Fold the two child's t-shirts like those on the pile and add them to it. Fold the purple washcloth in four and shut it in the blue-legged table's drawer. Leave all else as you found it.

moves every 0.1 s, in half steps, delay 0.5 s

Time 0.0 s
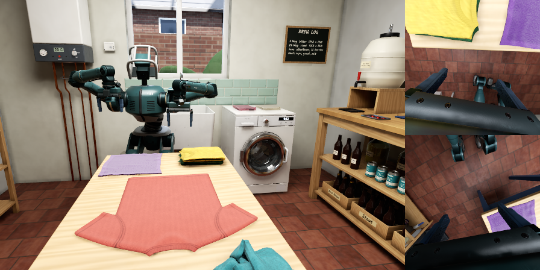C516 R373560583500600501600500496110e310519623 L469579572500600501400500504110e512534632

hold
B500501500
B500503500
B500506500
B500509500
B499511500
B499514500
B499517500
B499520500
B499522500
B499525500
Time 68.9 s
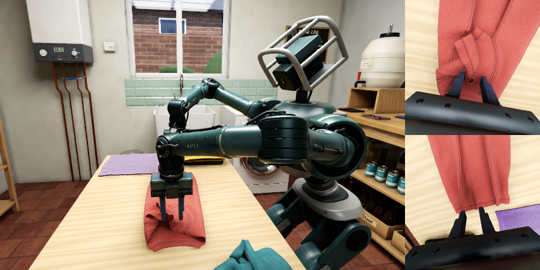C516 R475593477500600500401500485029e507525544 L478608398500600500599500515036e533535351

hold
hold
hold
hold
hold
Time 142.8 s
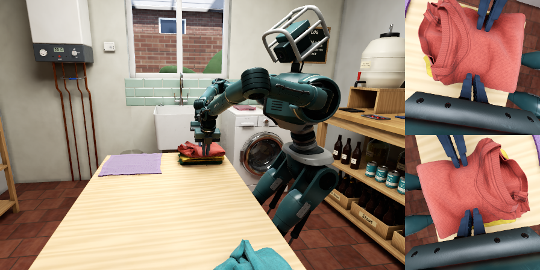C516 R499598543503594466401498485006e524528629 L503600516494595531599501515006e538514441

hold
hold
hold
hold
hold
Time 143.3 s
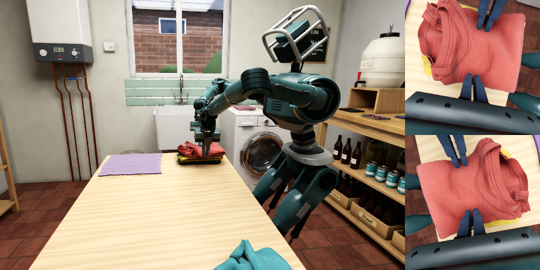C516 R499598544503594466401498485006e524528629 L503600516494595531599501515006e538514441

hold
R498542504 L494534501
R498530504 L494522501
R495516503 L491512501
R494506501 L491500501500500500500
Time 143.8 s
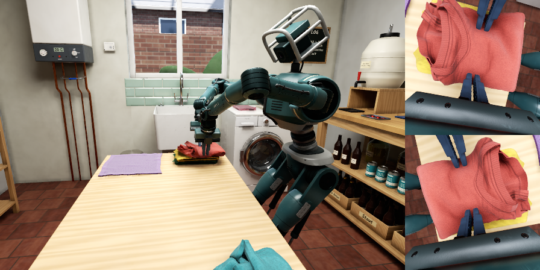C516 R499598544503594466401498485006e524528629 L503600516494595531599501515006e538515441

R493504500 L492500502
hold
hold
hold
hold
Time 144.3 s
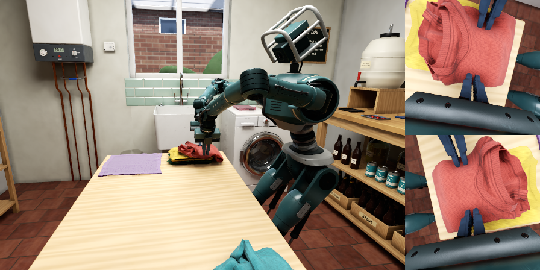C516 R499598544505595468401500485006e524527629 L503599516496595531599499515006e538514441

hold
hold
hold
hold
hold
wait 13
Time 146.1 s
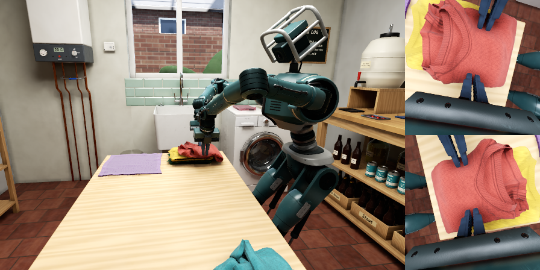C516 R499598544505595468401500485006e524527629 L503599516496595531599500515006e538514441

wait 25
R497490502500500500505 L497486502500500500505
R493474504500500500513 L495468503500500500513e504482502
R490460503e504476502 L492452502e507472500
R487450501500500500513 L489446502500500500514
R477450497 L478446499
R465456495500500500515 L466452497500500500515
R449462492 L452462493
R440470493501500502509 L442468492500500500510
R442480492 L440478493e489504520
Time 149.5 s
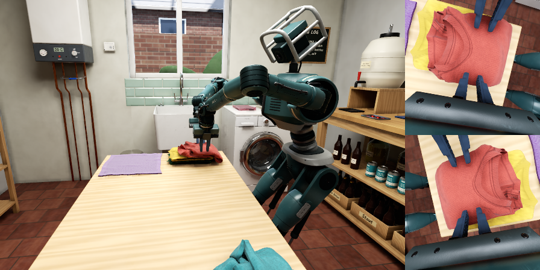C516 R497591545505595468401500486024e525523630 L501592517496595531599500515024e540510441

R452486493 L450486494e489504520
R470494496 L470494496e494504513
hold
hold
hold
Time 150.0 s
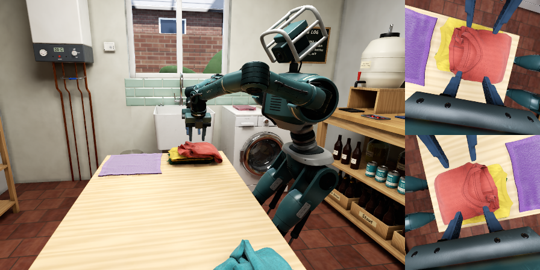C516 R485581543505595468401500485050e522521624 L490581515496595531599500515051e538509443

hold
hold
hold
R493500500500506500500 L503500501501500502497
R485500497501510497503 L504500500502500503496
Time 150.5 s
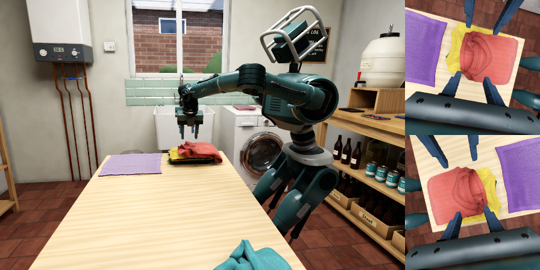C516 R480580542505595468401500485050e521521622 L484579515496595531599500515051e537510445

R477500497501514497500 L507500500500500504500
R475502496503516498500 L508500502500500504500
R473502497503518498500 L509502504500500504500
R472502495502518496504 L511502503503498505495
R470504496502522496500 L512502505503498505500
R467506496503524498503 L512500505501500506496
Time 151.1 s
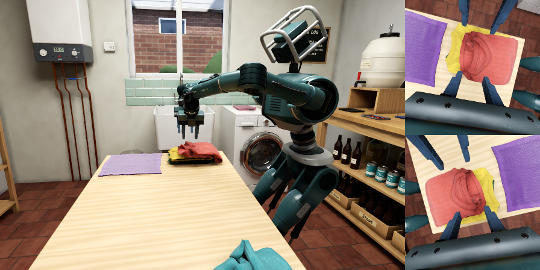C516 R478579542504595468400501490053e520521621 L485579515494595531599501515047e538510444

R465506495503524498500 L512502505502500508500
R465506495502526496500 L512502505502498508496
R466506494502528496500e493492472 L513502506502498508500
R467506496505530497506e490494467 L514502508502498508496
R467506496505530497500e490500467 L514504508502500508500
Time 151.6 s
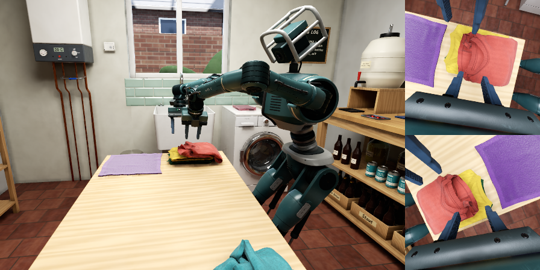C516 R471580541501595470400504509060e518521616 L488580516489594533599506516038e539508442

R471510494504530495503e495504471 L514504508503500510496
R474512494502532496500 L515506510503498510500
R478510494505532497500 L515504510503498510496
R482510497505532497500 L513504511502500508500
R486512496505532497505 L512506509502498508497
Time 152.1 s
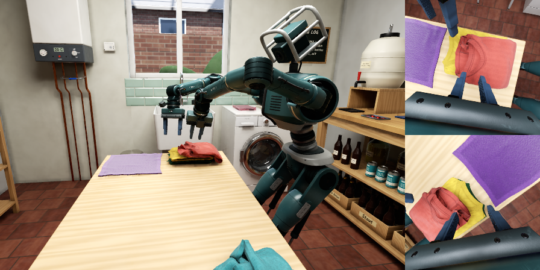C516 R461582539497597474407507536066e515521606 L492580518481592534598514517030e542505440

R490514494503532498500 L513506511502498508500e502484508
R492516493504532500500 L514506513502500508500e501482513
R491518492506532499500 L511510512500500507500
R491520489506532499504 L510512513498498508495
R493522488504530500500 L510514513498498508500
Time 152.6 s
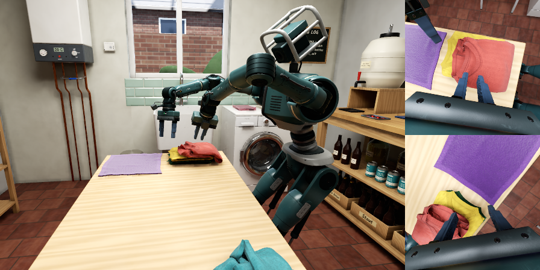C516 R456585538495598479420509560073e514521600 L495582520473589536596521518019e543503439

R494522490504528500500 L510516513500498507500
R496524489504528500500 L510518513499498505500
R497524488503528498504 L508518514499498505497
R497522488503526498500 L508518514499500505500
R497522488504524500500 L508518514499500505500e489508518
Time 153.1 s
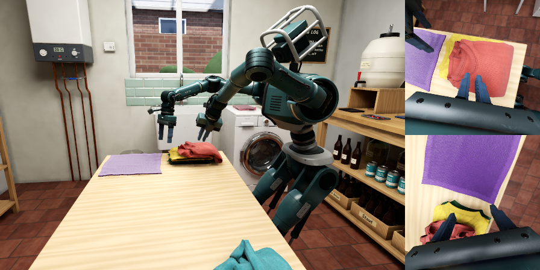C516 R453590535490599487444506583078e513522593 L498584524465587536594529520014e542499444

R498522489504522500500 L505516513499498505500
R499520491503520498500 L504514511499498505500
R499516491502518499500 L504514511500500504500
R499516491503516501503 L504514511500500504503
R499514491503514501500 L503510510
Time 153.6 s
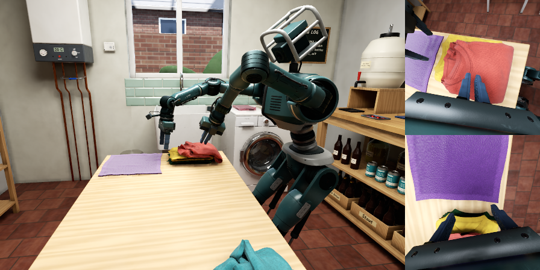C516 R452596532489599493466503594082e513526585 L500589527460585534592534521011e539501448

R500514493502512499500 L504510507499500503495
R501512497 L502508503
R500510500 L501506502
R500510500 L500506500
R500514500 L500508500
